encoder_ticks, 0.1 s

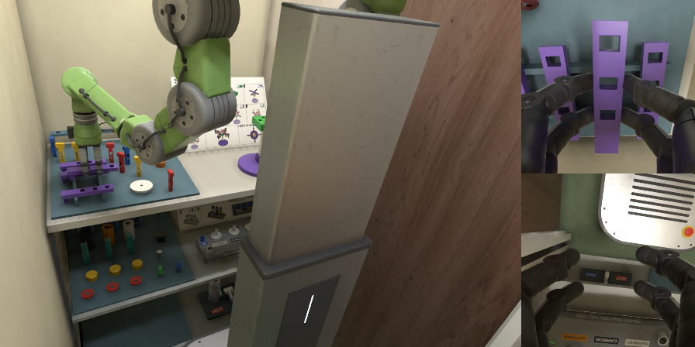R joints -4 -18 1 79 155 89 58, 215 -185 665, -21 0 -98, -17 99 3, 50, tips 18 -33 147, 18 33 147, -18 33 147, -18 -33 147. L joints 28 -8 42 72 130 134 100, 442 386 927, 0 0 -100, -100 5 0, 20, tips 18 18 146, 18 -18 146, -18 -18 146, -18 18 146. Torso joints 829. Base. Camera -535 403 1469, 74 -46 -49, -46 -88 13
2004,1841,2062,2951,3808,3056,2705,50,18,-33,147,18,33,147,-18,33,147,-18,-33,147,2362,1962,2526,2862,3533,3575,3182,20,18,18,146,18,-18,146,-18,-18,146,-18,18,146,829,0,0,2048

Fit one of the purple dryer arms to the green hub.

2005,1841,2062,2951,3808,3055,2704,50,18,-33,147,18,33,147,-18,33,147,-18,-34,147,2288,1883,2590,2911,3486,3640,3119,5,18,-2,137,18,10,133,-18,11,132,-18,-12,132,829,0,0,2048
